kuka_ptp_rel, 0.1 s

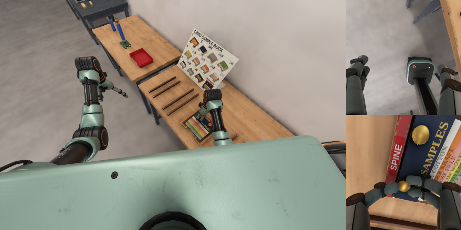R joints 2 1 100 1 -102 -139, 427 -241 899, 0 0 -100, -76 66 0, 12, tips 0 -16 129, 12 13 130, -12 15 131. L joints 31 10 81 9 -112 88, 566 305 1021, 0 0 -100, 0 -100 0, 126, tips 0 75 145, 12 -74 147, -12 -74 147. Torso joints 869. Base. Camera 116 -7 1609, 44 -5 -90, -12 -99 0

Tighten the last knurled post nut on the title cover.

R: PTP_REL {A1 -0.03, A2 -0.04, A3 0.02, A4 -0.01, A5 0.03, A6 12.28}
R: GRIP(0.0)
L: PTP_REL {A1 0.03, A2 -0.03, A3 -0.06, A4 -0.04, A5 0.02, A6 -0.01}
